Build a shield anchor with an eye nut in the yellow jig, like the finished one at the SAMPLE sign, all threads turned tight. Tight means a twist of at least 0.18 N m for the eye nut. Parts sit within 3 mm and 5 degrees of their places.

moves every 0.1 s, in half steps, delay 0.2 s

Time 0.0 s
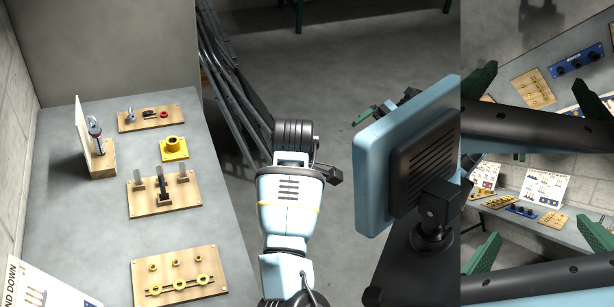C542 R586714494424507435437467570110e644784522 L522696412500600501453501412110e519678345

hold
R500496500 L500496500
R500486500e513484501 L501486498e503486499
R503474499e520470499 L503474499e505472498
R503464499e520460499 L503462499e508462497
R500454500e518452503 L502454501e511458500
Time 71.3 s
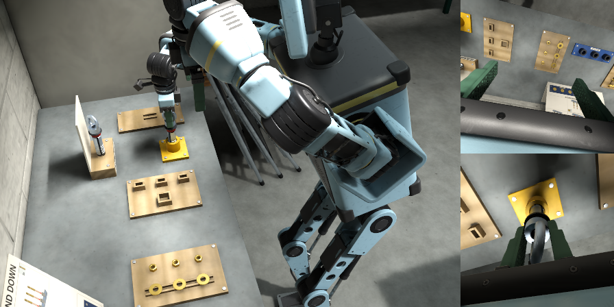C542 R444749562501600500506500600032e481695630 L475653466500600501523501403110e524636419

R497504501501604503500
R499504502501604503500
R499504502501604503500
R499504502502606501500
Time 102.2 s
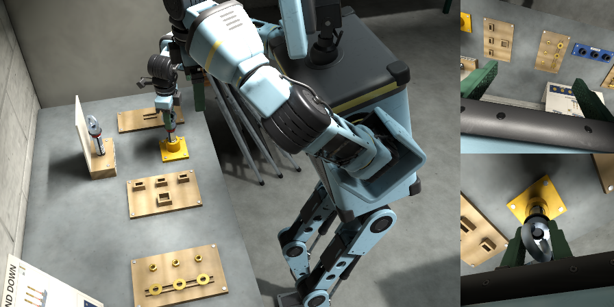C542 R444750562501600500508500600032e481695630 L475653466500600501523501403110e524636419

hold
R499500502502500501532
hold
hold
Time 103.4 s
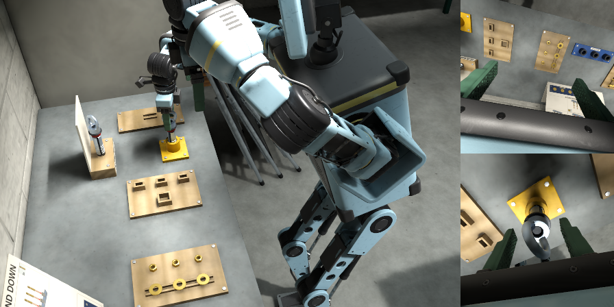C542 R443746562500600500504500600064e481693630 L475653466500600500523501403110e524636419

R511414500497502507500
R523430503496502516500
R535452505497500525500e530478533
R543470506496500533500
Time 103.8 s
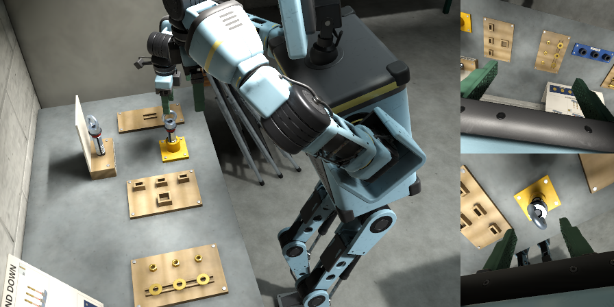C542 R446729562494600499505501600064e482687632 L475654466500600501523501403110e524636419

R545478505496500533500
R543480504495498530500
R531484504497498525500
R521490502498500516500
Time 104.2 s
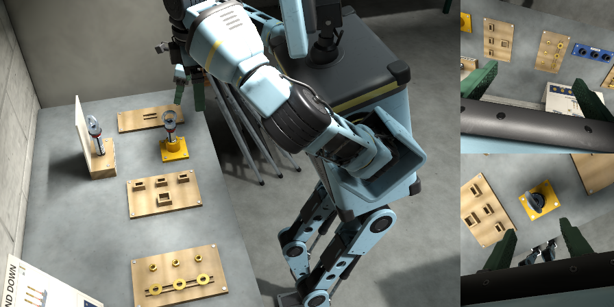C542 R455723563470595495503506600064e490685640 L475654466500600501523501403110e524636419

R511496500
hold
hold
hold
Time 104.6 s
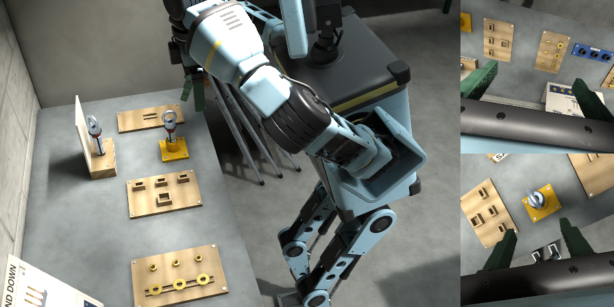C542 R458722564463593494503507600064e492685642 L475653466500600501523501403110e524635419

hold
hold
hold
hold
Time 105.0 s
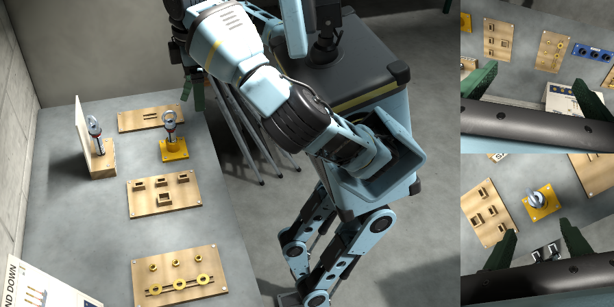C542 R458722564463593494503507600064e492685642 L475653466500600501523501403110e524635419

hold
hold
hold
hold
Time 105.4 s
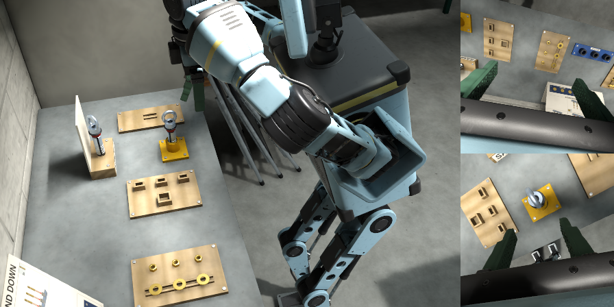C542 R458722564463593494503507600064e492685642 L475653466500600500523501403110e524635419

done
